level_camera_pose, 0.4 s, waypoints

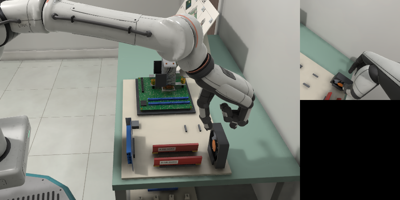R 190 510 608, 0 100 0, 100 0 8, 27, tips 21 33 176, 22 100 178, 9 62 105, -14 58 94, -30 55 84. Base. Camera 644, 0 58 81, 100 0 0
R547628402500600500600500508027t500500500i500500500m500500500r500500500l500500500 B500500500

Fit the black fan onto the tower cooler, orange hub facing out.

R548634401500600500600499506027m500501500l499501499
